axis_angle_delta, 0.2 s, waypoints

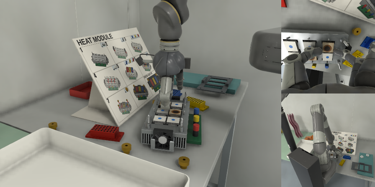R 398 150 59, 1 -2 -100, 56 -83 3, 31, tips 0 -29 158, 30 125 157, 0 26 160, -30 125 157. Base. Camera -67 699 361, 69 -64 -35, -68 -73 0

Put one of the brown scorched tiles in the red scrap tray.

position: 0.0 -0.1 -0.3; rotation: 0.59 -0.65 -0.48 0.2; thumb: 0.0 0.0 0.0; index: 0.0 0.0 0.0; middle: 0.0 0.0 0.1; ring: 0.0 0.0 0.0
base: 0.0 0.0 0.0
